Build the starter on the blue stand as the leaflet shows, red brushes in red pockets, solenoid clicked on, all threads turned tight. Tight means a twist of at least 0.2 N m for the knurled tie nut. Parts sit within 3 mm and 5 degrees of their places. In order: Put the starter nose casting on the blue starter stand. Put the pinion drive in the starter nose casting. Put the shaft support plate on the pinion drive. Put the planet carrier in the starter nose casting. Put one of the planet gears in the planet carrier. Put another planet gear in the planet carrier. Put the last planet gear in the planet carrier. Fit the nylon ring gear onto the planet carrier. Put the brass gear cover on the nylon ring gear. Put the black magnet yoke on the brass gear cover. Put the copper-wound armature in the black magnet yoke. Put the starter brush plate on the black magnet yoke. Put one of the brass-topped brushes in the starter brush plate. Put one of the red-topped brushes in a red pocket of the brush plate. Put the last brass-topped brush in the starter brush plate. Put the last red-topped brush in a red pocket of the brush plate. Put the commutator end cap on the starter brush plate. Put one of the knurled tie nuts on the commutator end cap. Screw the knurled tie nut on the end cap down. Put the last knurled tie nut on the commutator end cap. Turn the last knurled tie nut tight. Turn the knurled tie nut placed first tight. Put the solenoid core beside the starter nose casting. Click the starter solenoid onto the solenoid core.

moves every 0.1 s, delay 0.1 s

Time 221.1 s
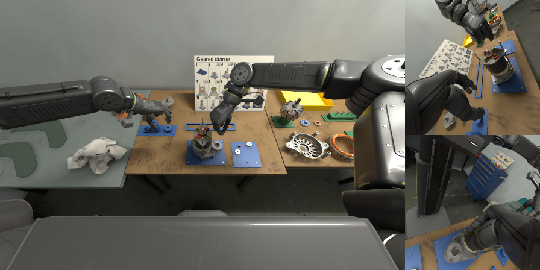C556 R513600323510599488419501441000t512530604i514546605m506538553r492534548l482534543e586539302 L458598331500600500417500444039t513486604i520435605m505434605r492466556l482467550e379539276 E500556

R464493497499488500500r499501499l500501500e461499515
R478509498500493500500e474507510
R490516499e488511505
R499514499e496508502
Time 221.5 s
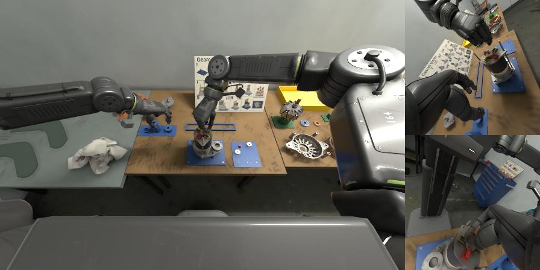C556 R502598322512599488428500430000t512530604i514546605m506538553r491535547l482535543e573537308 L458599331501600500417501444039t513486604i520435605m505434605r492466556l482467550e379539276 E500556

R501509499
hold
hold
R501500499
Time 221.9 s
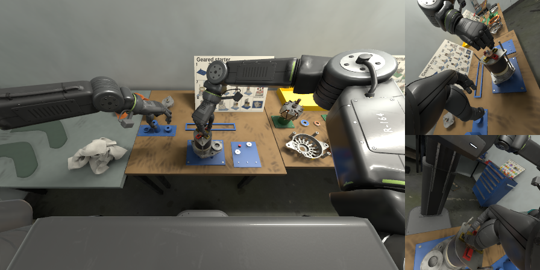C556 R501601323511599489429500430000t512529604i514546605m506538553r491535547l482535543e571539308 L458599331500600500417501444039t513486604i520435605m505434605r492466556l482467550e379539276 E500556

hold
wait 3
R502500498
hold
hold
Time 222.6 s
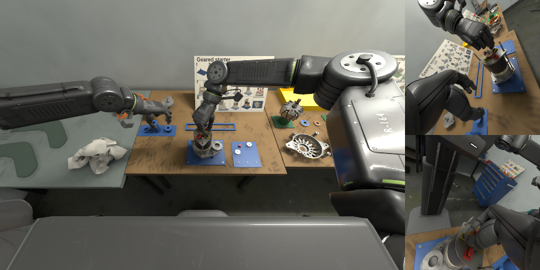C556 R501601322511599489428500430000t512529604i514546605m506538553r491535547l482535543e572539308 L458599331501600500417501444039t513486604i520435605m505434605r492466556l482467550e379539276 E500556

hold
R501500498500502502500
R501500497500504504500
R501500497501504504500
R501500498501503502500
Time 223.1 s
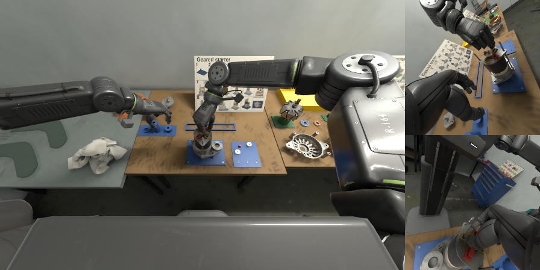C556 R501602322509599489427499432000t512530604i514546605m506538553r491535547l482535543e573540308 L458599331501600500417501444039t513486604i520435605m505434605r492466556l482467550e379539276 E500556

hold
hold
hold
hold
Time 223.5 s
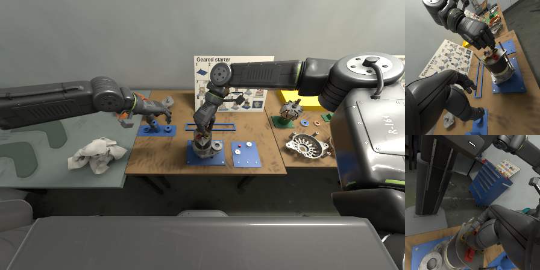C556 R501602322507599489425498433000t512529604i514546605m506538553r491535547l482535543e575540307 L458599331501600500417501444039t513486604i520435605m505434605r492466556l482467550e379539276 E500556

R501499499500501499500
R500501499500502499500
R500503499
R500506499
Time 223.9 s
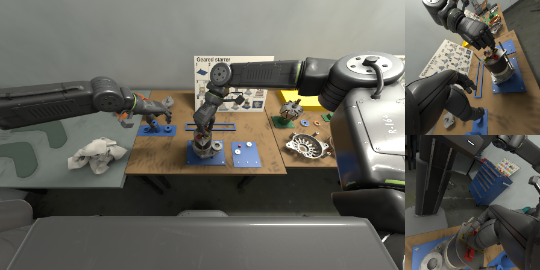C556 R501602322508599489424499434000t512529604i514546605m506538553r491535547l482535543e575540307 L458599331501600500417501444039t513486604i520435605m505434605r492466556l482467550e379539276 E500556

R501506499
R501506499
R501506499t503513496i502489496r500501499
R501507499
